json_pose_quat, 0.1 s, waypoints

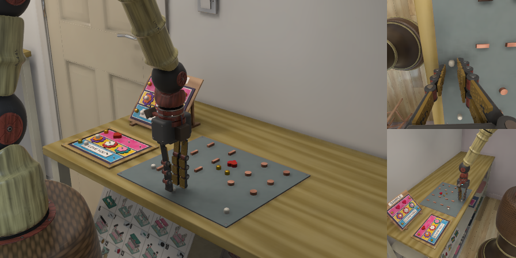R 432 261 35, 0 0 -100, 89 45 0, 24. Base. Camera 83 -966 716, 29 87 -39, 95 -32 -3
{"arm": {"position": [0.432, 0.261, 0.035], "rotation": [0.000, 0.526, 0.850, 0.002], "gripper": 0.024}, "base": [0.000, 0.000, 0.000]}

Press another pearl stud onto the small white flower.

{"arm": {"position": [0.432, 0.261, 0.021], "rotation": [-0.001, 0.528, 0.849, 0.002]}}
